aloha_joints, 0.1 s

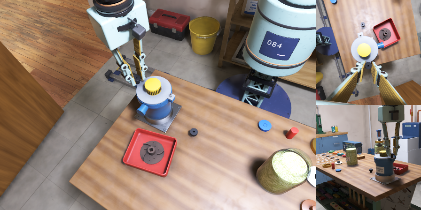R joints 31 35 112 0 33 82, 631 -360 983, 0 0 -100, 92 -38 0, 24. Torso joints 157. Camera 955 -18 1481, -43 -36 -83, -51 85 -11
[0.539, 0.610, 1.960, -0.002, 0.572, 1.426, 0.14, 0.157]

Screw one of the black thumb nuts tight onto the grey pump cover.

[0.540, 0.610, 1.960, -0.001, 0.573, 1.771, 0.00, 0.157]
